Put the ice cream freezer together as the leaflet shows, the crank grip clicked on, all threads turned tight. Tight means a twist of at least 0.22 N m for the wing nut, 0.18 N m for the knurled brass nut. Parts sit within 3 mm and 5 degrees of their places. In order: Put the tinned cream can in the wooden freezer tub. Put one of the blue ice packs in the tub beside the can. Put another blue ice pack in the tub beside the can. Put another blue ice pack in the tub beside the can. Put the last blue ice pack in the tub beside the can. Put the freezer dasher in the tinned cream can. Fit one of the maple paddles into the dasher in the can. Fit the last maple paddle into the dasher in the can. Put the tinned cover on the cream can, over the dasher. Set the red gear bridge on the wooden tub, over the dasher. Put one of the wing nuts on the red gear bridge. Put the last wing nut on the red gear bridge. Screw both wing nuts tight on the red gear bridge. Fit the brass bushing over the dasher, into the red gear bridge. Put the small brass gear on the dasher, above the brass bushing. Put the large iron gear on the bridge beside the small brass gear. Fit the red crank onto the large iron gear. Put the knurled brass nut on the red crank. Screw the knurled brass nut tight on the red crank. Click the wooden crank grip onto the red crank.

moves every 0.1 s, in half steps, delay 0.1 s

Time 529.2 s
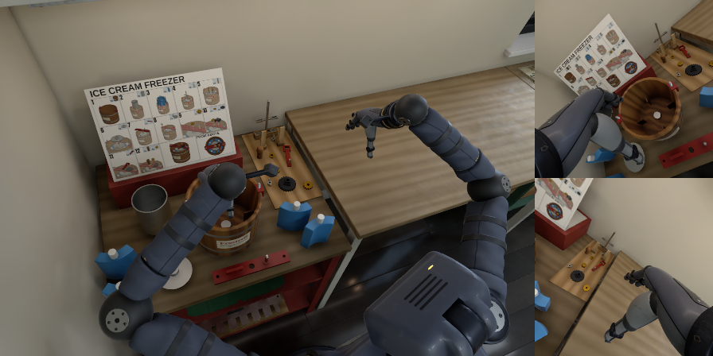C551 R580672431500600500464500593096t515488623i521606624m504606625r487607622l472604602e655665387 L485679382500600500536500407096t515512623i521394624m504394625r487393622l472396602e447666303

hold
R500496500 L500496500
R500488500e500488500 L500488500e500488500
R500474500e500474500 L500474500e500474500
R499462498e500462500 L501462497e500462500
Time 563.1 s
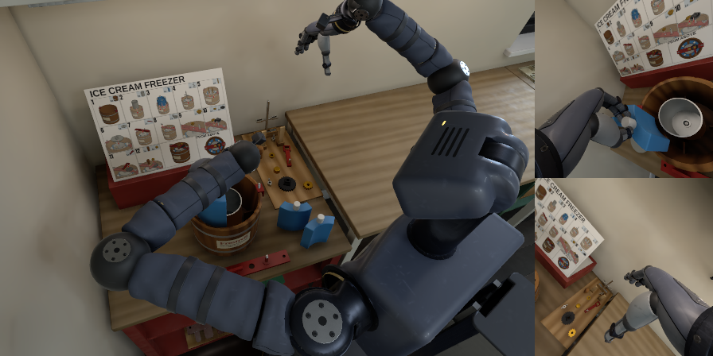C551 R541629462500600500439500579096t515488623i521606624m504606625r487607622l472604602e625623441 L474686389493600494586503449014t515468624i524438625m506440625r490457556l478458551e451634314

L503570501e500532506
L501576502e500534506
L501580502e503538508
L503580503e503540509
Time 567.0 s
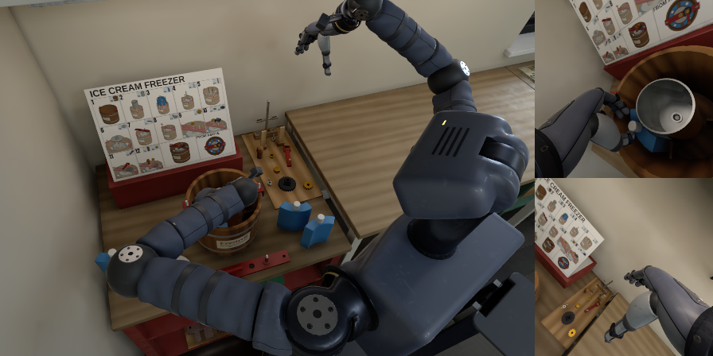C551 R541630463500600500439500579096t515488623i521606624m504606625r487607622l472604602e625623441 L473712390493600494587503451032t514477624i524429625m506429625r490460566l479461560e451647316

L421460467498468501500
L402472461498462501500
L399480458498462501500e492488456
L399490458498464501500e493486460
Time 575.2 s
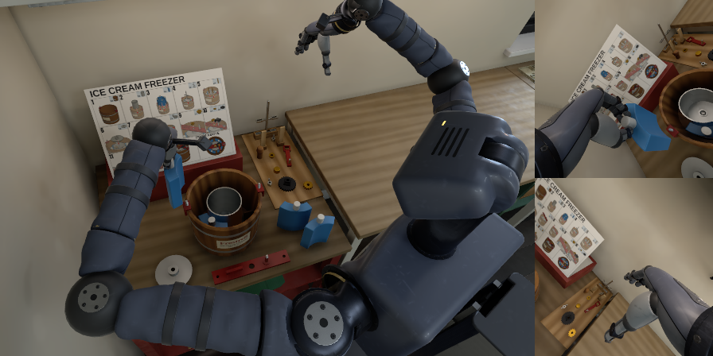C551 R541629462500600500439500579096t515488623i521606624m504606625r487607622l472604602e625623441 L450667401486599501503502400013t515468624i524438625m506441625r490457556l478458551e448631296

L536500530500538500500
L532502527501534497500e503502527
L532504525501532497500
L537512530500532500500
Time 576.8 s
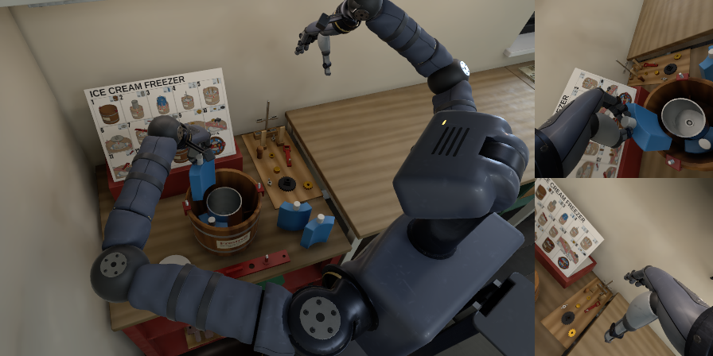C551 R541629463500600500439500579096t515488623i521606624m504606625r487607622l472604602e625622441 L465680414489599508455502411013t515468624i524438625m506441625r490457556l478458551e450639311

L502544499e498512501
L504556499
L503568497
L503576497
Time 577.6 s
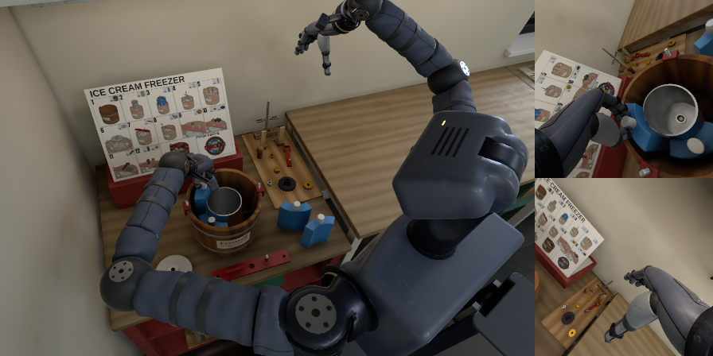C551 R541630462500600500439500579096t515488623i521606624m504606625r487607622l472604602e625623441 L466709414490599508456502410013t515468624i524438625m506441625r490457556l478458551e450650311

L503554497
L503534497
L502522499
L502518499
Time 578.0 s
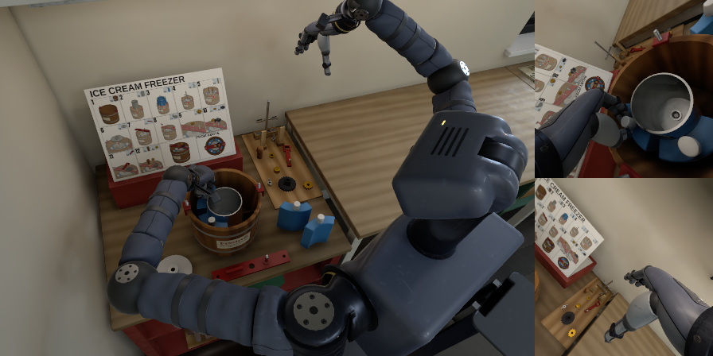C551 R541629463500600500439500579096t515488623i521606624m504606625r487607622l472604602e625623441 L466721413490599508456502410013t515468624i524438625m506441625r490457556l478458551e451656312

L502508499
hold
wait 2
L501504497498500501500t501493498i499505499m500503499
Lt501500500i500501500m500501500
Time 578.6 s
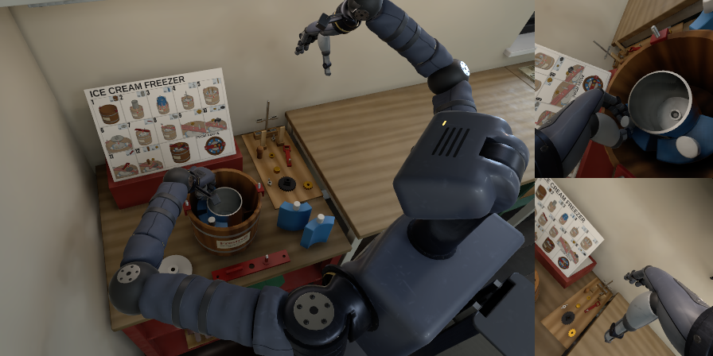C551 R541629462500600500439500579096t515488623i521606624m504606625r487607622l472604602e625623441 L466722413490599508456503410013t515468624i523438625m506442625r490457556l478458551e452657312

Lt500502500i500498500m500498500
Lt500502500i500497500m500497500
Lt500503500i500496500m500496500
Lt500507500i500493500m500490500r500501502l500501501
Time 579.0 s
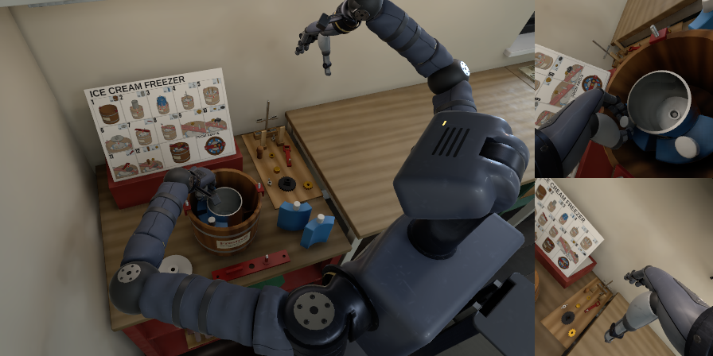C551 R541630462500600500439500579096t515488623i521606624m504606625r487607622l472604602e625623441 L466722413489599507456502410020t515471624i524435625m506438625r490457556l478458551e452657312

Lt500505500i500495500m500490500r500503503l501503503
Lm500491499r500502506l501502505
Lm500498500r500501504
Ll500500502
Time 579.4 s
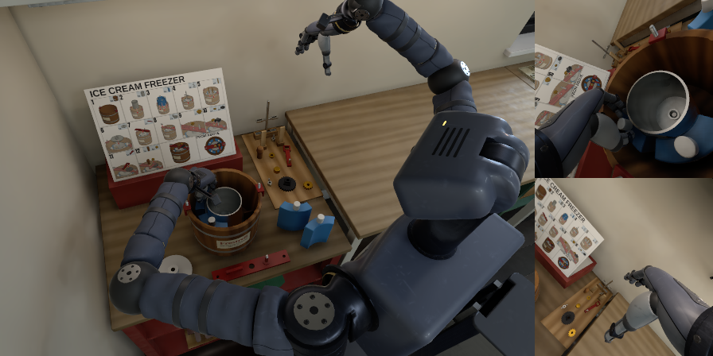C551 R541629462500600500439500579096t515488623i521606624m504606625r487607622l472604602e625623441 L466723413489599507456502410032t514476624i524430625m506428625r490460560l479461555e452657312

Lr500500502l500500502
hold
Lr500500502
Lr500500502l500500502
L500494500r500500502
L500482500r500500502
L500474500r500500502l501500501
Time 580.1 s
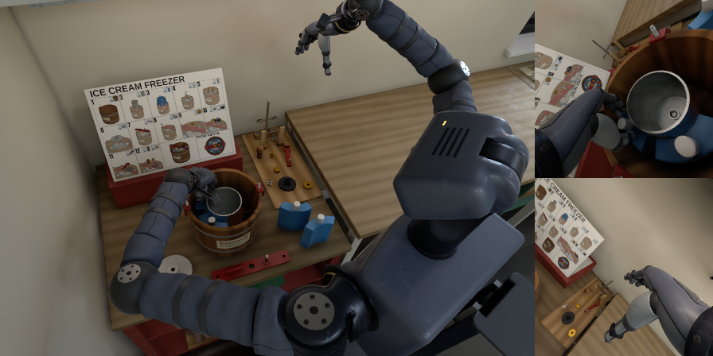C551 R541629462500600500439500579096t515488623i521606624m504606625r487607622l472604602e625623441 L466722413489599507456502410032t514476624i524430625m506429625r490460565l478461559e451657312

L500474500
L501480502
hold
L502498499
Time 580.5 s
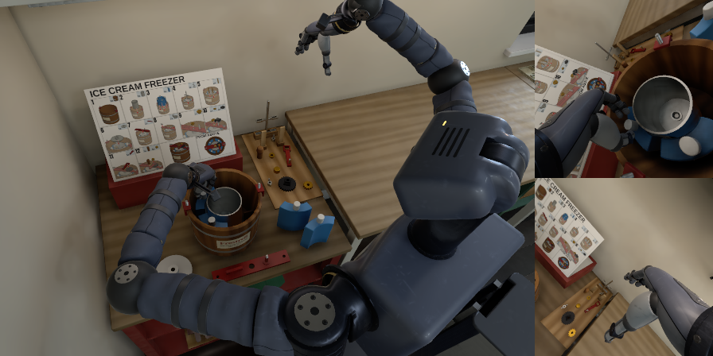C551 R541629462500600500439500579096t515488623i521606624m504606625r487607622l472604602e625623441 L466717413489599507456502410032t514476624i524430625m506429625r490460566l479461560e451655312

hold
hold
L497474497502498499500e496482493
L491448492503494497500
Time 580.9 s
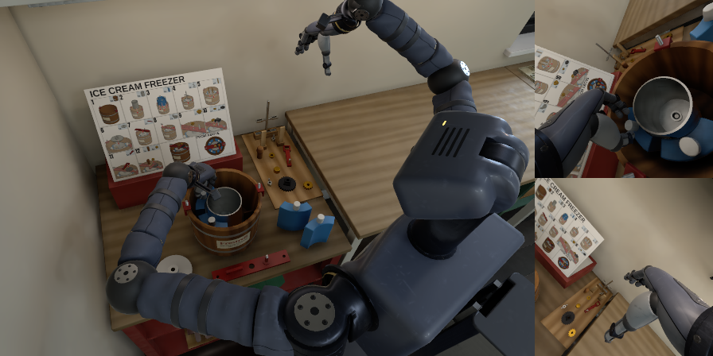C551 R541629462500600500439500579096t515488623i521606624m504606625r487607622l472604602e625623441 L466717413489599507456502410032t514476624i524430625m506429625r490460566l479461560e451655311

L472430474508486493500
L455426454511476490500
L445424443515468489500
L442430441517468488500
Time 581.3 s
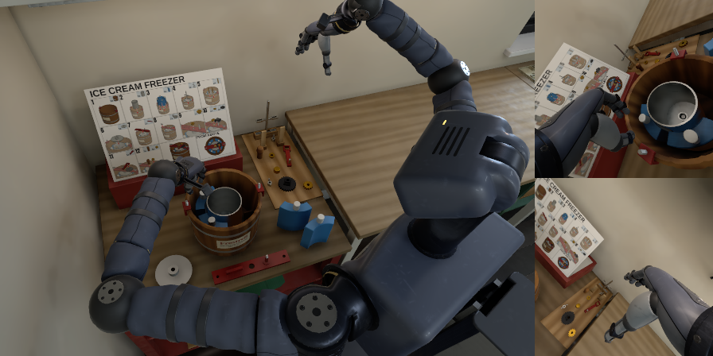C551 R541629462500600500439500579096t515488623i521606624m504606625r487607622l472604602e625623441 L458700405494599514472512405032t514476624i524430625m506429625r490460566l479461560e448648297

L440440442517468488500
L440452440517470488500e506486411
L435472431518470490500e512486410
L429486427516472492500
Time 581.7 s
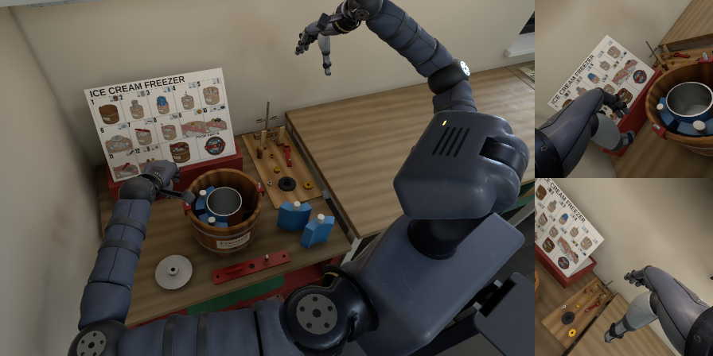C551 R541630463500600500439500579096t515488623i521606624m504606625r487607622l472604602e625623441 L444689392498596527496527404032t514476624i524430625m506429625r490460566l479461560e449645277

L438496434515476495500
L454498452511482496500
L475500477506490498500
hold
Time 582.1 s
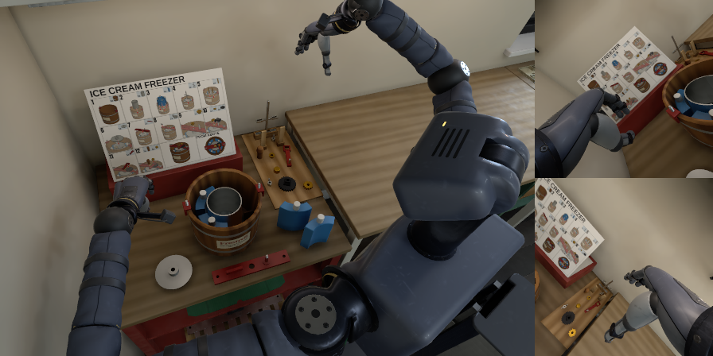C551 R541629462500600500439500579096t515488623i521606624m504606625r487607622l472604602e625623441 L434688382496594534510535407032t514476624i524430625m506429625r490460566l479461560e452645265

hold
hold
hold
Rr500499500
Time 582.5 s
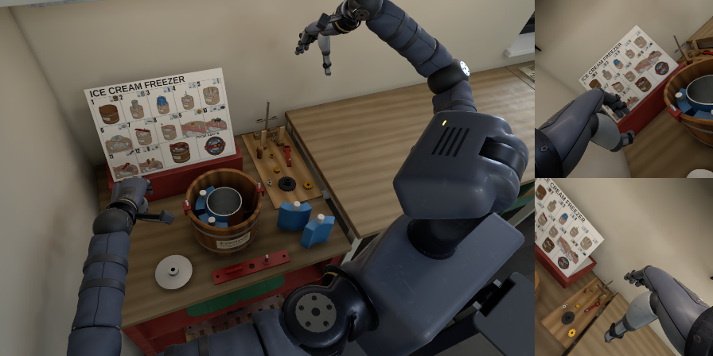C551 R541629462500600500439500579096t515488623i521606624m504606625r487607622l472604602e625623441 L434688382496594534510534407032t514476624i524430625m506429625r490460566l479461560e452645265

Ri501500500m501500500r500480501l501492504
Ri502500500m502500500r501448487l503463506
Ri502500500r502437457l507439486
Rr502458447l506446460
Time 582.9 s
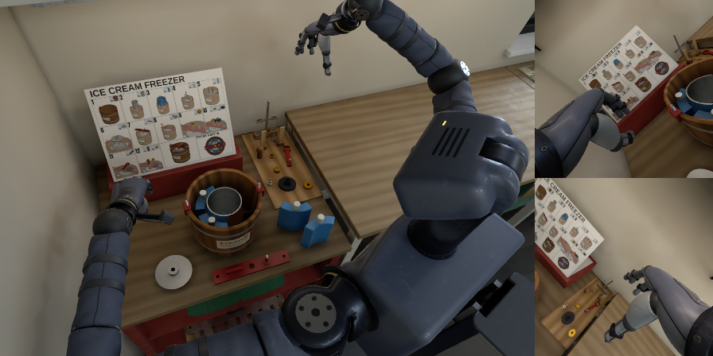C551 R541629462500600500439500579096t515488623i522605624m505606625r488568617l474580609e625623441 L434688382496594534510534407032t514476624i524430625m506429625r490460566l479461560e452645265

Rr502486461l505473456
Rr501499487l501496474
Rr500500498l500500491
R501504497500498500500t500504501i501493501m500496500r500500497l500501494
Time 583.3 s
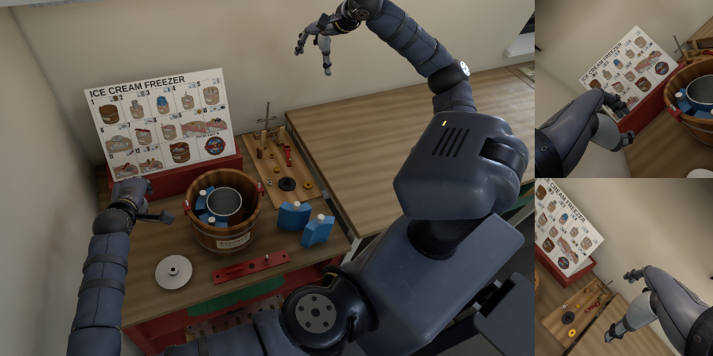C551 R541629462500600500439500579096t515488623i523606624m506606625r490540570l479539564e625623441 L434688382496594534510534407032t514476624i524430625m506429625r490460566l479461560e452645265

R505520484500490500500t500512501i501485501m500488500
R510542467502482499500i500486501m500488500
R514562449502472499500t500513500i500489500m500488500 L502500499
R519578437502464499500t500512500i500489500m500488500
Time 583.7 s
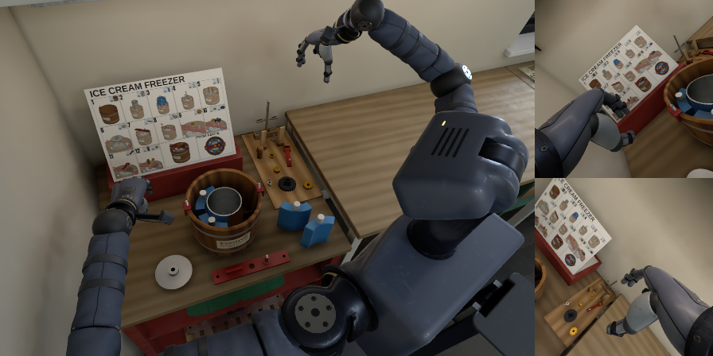C551 R542636458500600501432500573079t515499624i524591626m506595625r490540566l479539559e628625441 L434688382496594534510534407032t514476624i524430625m506429625r490460566l479461560e452645265

R519584432502462499500t500513500i500489500m500488500
R519584432500462500500t500513500i500489500m500488500
R517584433500462500500t500512500i500489500m501488500
R517584431502462499500t500510500i500495500m501489500
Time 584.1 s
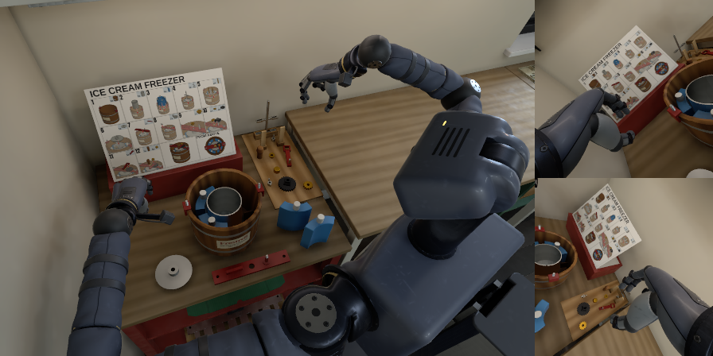C551 R546654443500600502414499551049t515514624i524577626m506580625r490540566l479539559e640635440 L434688382496594534510534407032t514476624i524430625m506429625r490460566l479461560e452645265

R517584431502460499500t500502500i500495500m500495500
R519584432500460500500t500502500m500497500
R519584432500462500500t500502499i500497499m500498499
R517584433502462499500t501516497i499492498m500491498r500500498l500500498
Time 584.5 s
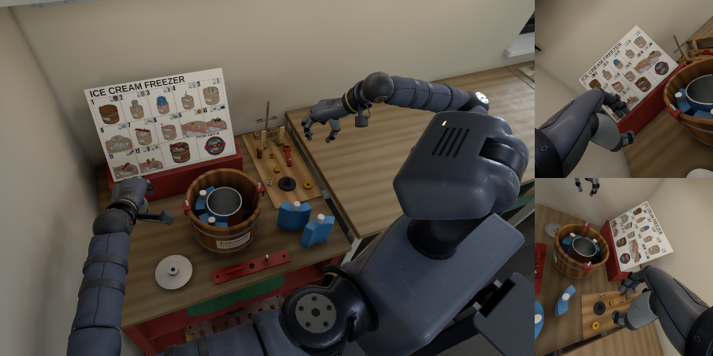C551 R550672428499600504403498524037t515520624i524571626m506572625r490540566l479539559e649644438 L434688382496594534510534407032t514476624i524430625m506429625r490460566l479461560e452645265

R517584433502462499500t500503500i500498500m500498500r500500499l501500500e527526487
R517584433501462502500t501512498i499494499m499494499r500500498l500500499e527524485
R519584432501462502500t499493502i500504501m500504501r500500501l500500501e523524486
R518582435500464500500
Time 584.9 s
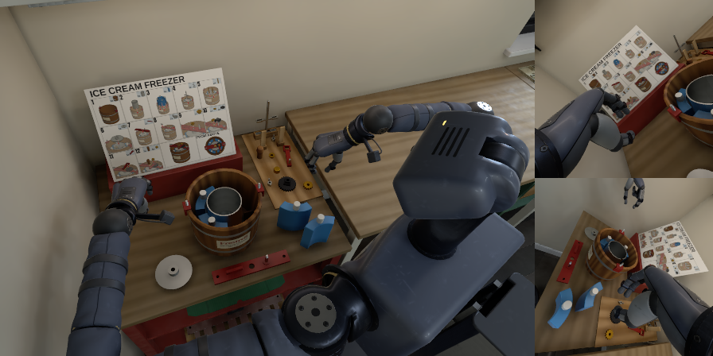C551 R554692412497600505400498492020t516531623i523566624m506566624r490540565l479539559e656651434 L434688382496594534510534407032t514476624i524430625m506429625r490460566l479461560e452645265

R516566446502470499500i501505501
R511550458503476501500t500497500e503512497
R507544466501480502500e497484503
R508542468500482500500e489458512
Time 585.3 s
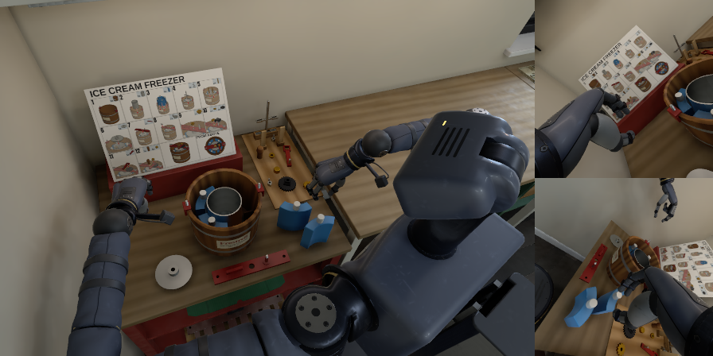C551 R557704403496600506403498475033t515523625i524570625m506570625r490540566l478539559e657654433 L434688382496594534510534407032t514476624i524430625m506429625r490460566l479461560e452645265

R508546474500484500500e487468511
R508546480500488500500e489492506
R505530490e492502503
Re496500501
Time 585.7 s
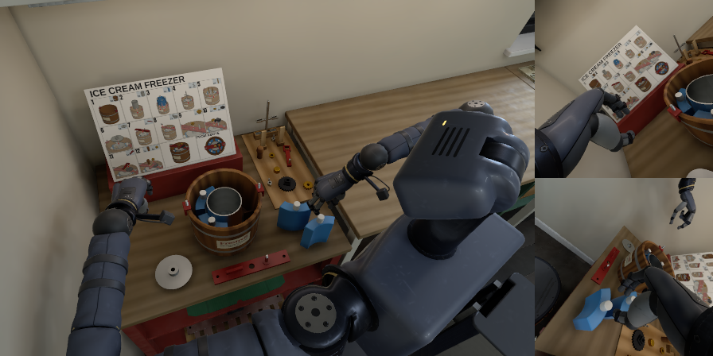C551 R558713397496600506406498465033t515523624i524570625m506570625r490540566l478539559e654649435 L434689382496594534510534407032t514476624i524430625m506429625r490460566l479461560e452645265

hold
hold
R500516500
R501534502
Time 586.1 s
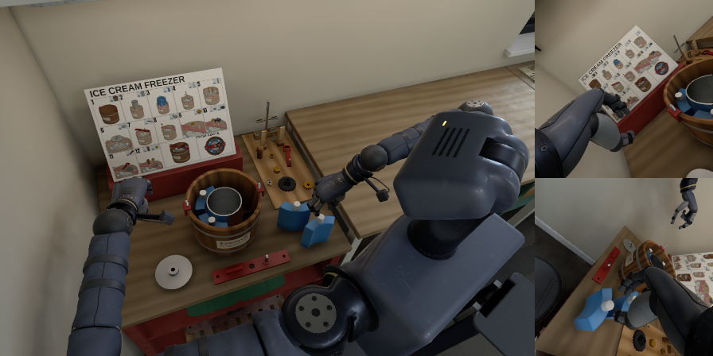C551 R558714397495600506406498465033t515523624i524570625m506570625r490540566l478539559e654649435 L434688382496594534510534407032t514476624i524430625m506429625r490460566l479461560e452645265

R501540504
R503538501
R502536499
R500532500
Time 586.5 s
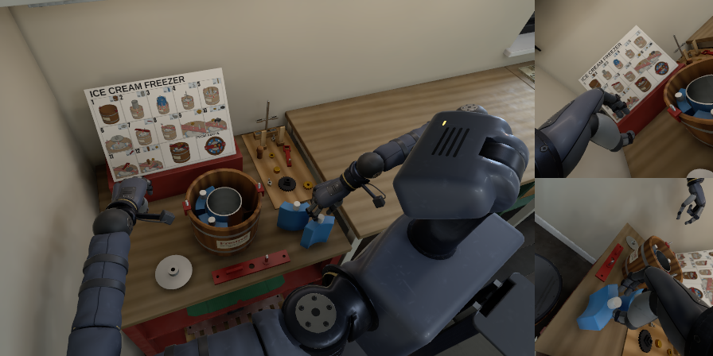C551 R558723398496600506406498465033t515523624i524570625m506570625r490540566l478539559e653654435 L434688382496594534510534407032t514476624i524430625m506429625r490460566l479461560e452645265

R500518500
hold
hold
Rt500505500i500495500m500496500
R500500500m500495500
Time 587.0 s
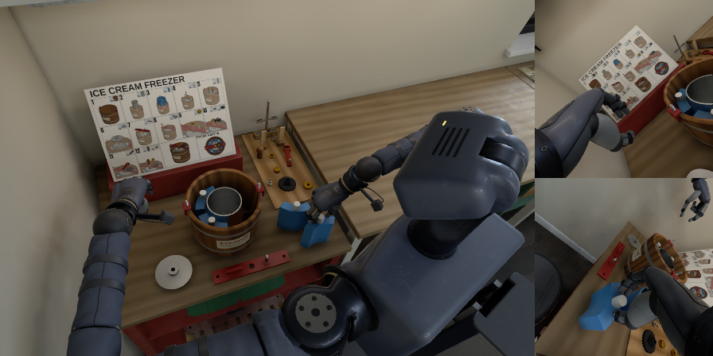C551 R558725398495600506406498465033t515523624i524570625m506570625r490540566l478539559e653655435 L434688382496594534510534407032t514476624i524430625m506429625r490460566l479461560e452645265

Rt500505500i500494500m500495500
Rt500504500i500494500m500495500
Rt500504500i500494500m500495500
R500500500t500504500i500494500m500495500
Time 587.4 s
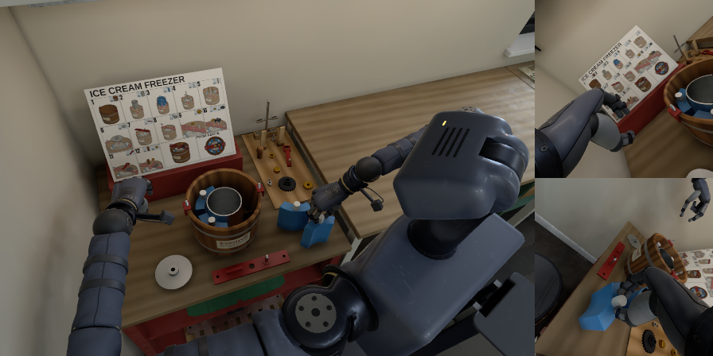C551 R558726398495600506406498465020t515529624i524563626m506564625r490540566l478539559e653655435 L434688382496594534510534407032t514476624i524430625m506429625r490460566l479461560e452645265

Rt500499500i500499500m500495500
Rt500502499i499498499m500499499
Rt501508498i499495498m500498498r500500499l500500499
Rt501514496i499493498m500496498r500500497l501500497
Rt501512497
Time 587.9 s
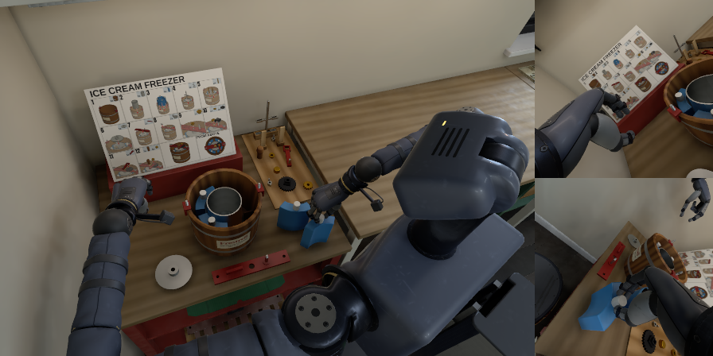C551 R558726398496600506406498465016t515530624i524561625m506561625r490540566l478539559e653655435 L434688382496594534510534407032t514476624i524430625m506429625r490460566l479461560e452645265

Rr500500497
Rr500500497l501500498
Rt501512497l500500498
Rr500500497l500500498
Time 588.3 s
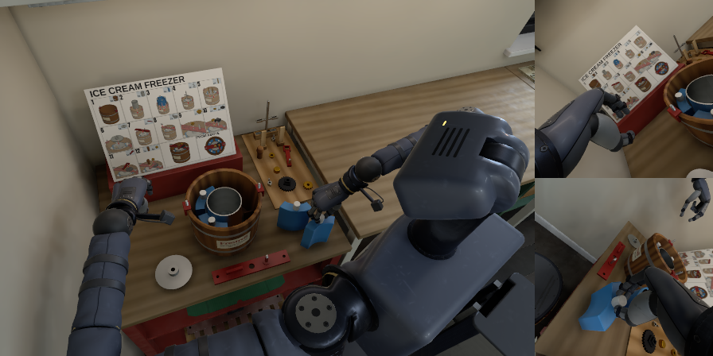C551 R558726398495600506406498465015t515530624i524560626m507561625r490540561l479539555e653655435 L434688382496594534510534407032t514476624i524430625m506429625r490460566l479461560e452645265

Rt501513497m499495498r500500497l500500498
Ri498493498l500501498
Rt502513496r500501498l500501498
Rt502513496l500501498
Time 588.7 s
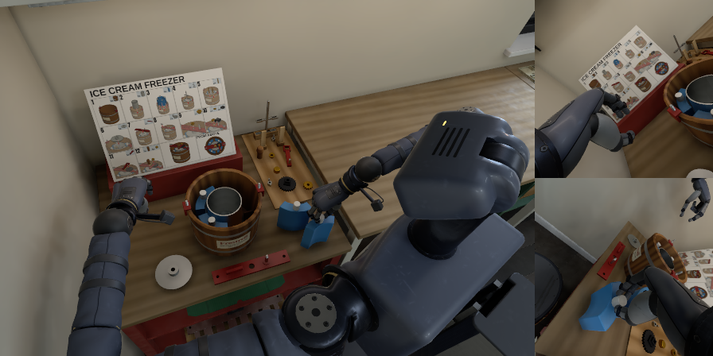C551 R558726398495600506406498465015t515531624i524560626m506560625r491540558l479540553e653655435 L434688382496594534510534407032t514476624i524430625m506429625r490460566l479461560e452645265

Rr500501498
Rt502514496i499492497r499501499l500501499
Rr499501499
Rm500494497r499501499
Rr500502499
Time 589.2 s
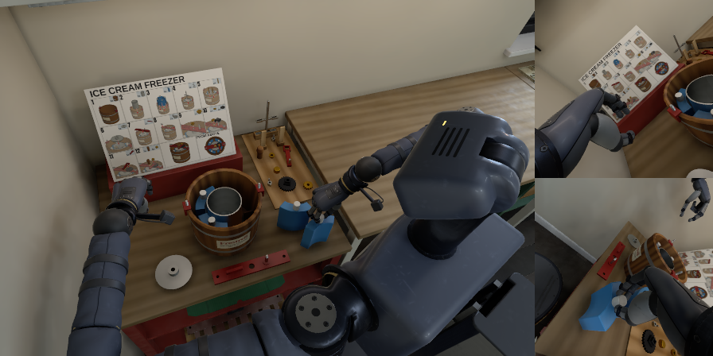C551 R558726398495600506406498465014t515531624i524560625m506560625r490541557l478541551e653655435 L434688382496594534510534407032t514476624i524430625m506429625r490460566l479461560e452645265

Rt502515495
R500496500
R499480498
R498458501
R491430503500504500500
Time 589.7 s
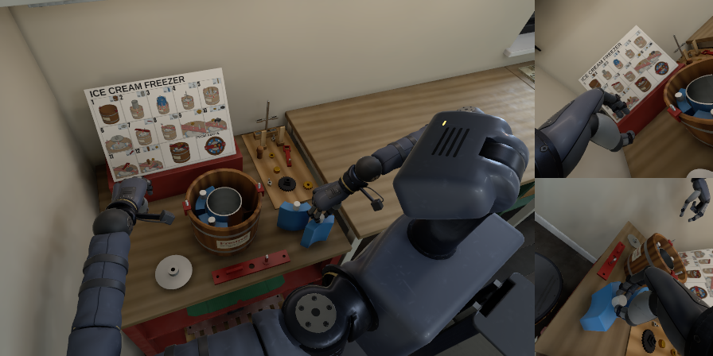C551 R558724398496600506406498465014t515531624i524560625m506560625r490543556l478542551e653654435 L434688382496594534510534407032t514476624i524430625m506429625r490460566l479461560e452646265

R485410505500510500500
R479398505500514500500e486456509
R477396508500516500500e480452509
R477394508500516500500e479452511
